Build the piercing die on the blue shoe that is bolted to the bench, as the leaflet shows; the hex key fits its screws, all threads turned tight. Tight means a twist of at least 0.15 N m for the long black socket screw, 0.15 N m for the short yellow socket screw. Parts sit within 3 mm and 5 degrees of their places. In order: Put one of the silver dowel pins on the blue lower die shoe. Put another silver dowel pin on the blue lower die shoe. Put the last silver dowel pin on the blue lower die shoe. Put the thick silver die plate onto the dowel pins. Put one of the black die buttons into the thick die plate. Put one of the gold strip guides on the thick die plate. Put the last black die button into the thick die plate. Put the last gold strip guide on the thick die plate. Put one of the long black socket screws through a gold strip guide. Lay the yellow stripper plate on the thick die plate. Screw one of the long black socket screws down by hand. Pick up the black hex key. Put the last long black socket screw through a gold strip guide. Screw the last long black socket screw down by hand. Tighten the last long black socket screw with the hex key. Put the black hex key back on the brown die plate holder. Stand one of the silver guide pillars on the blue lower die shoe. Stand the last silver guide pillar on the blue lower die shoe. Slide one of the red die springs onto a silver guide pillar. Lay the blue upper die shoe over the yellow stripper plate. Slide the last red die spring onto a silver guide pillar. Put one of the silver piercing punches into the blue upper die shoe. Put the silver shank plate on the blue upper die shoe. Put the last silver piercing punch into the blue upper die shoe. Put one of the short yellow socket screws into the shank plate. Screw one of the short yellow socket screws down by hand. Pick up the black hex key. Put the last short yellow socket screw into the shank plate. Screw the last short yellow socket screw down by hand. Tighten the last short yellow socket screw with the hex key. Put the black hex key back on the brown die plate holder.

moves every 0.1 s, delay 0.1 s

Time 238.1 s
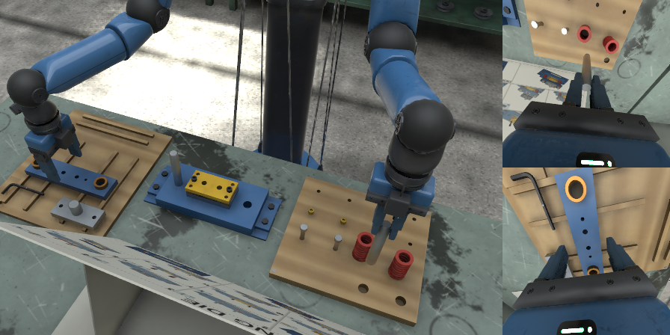C550 R397702420500600501535499594073e446638483 L562669358497599490594500466019e574631439

L459496531
L459498531
L459502531
L459505531
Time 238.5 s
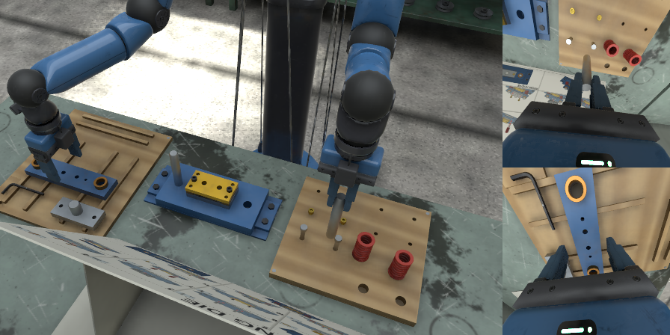C550 R397702420500600501535499594073e446638483 L544668371497599490594500466019e567637448

L460508530
L460512529
L461515529
L461515529
